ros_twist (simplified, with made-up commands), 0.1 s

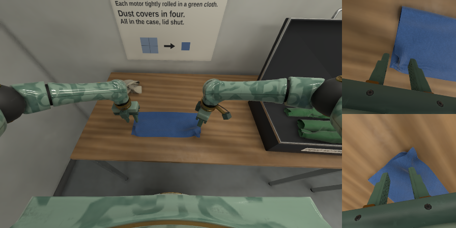R 461 -149 88, 1 3 -100, -87 49 0, 36. L 484 202 64, -1 -5 -100, -2 -100 5, 37. Base. Head 0 54. Camera 119 0 626, 58 0 -81, 0 -100 0

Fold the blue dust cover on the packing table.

right_twist: {linear: {x: 0.016, y: -0.001, z: -0.010}, angular: {x: -0.01, y: 0.01, z: 0.70}}
right_gripper: {position: 0.036}
left_twist: {linear: {x: 0.025, y: -0.005, z: -0.027}, angular: {x: 0.00, y: 0.00, z: 0.00}}
left_gripper: {position: 0.035}
cmd_vel: {linear: {x: 0.000, y: 0.000}, angular: {z: 0.00}}
head: {pan: 0.00, tilt: 0.00}
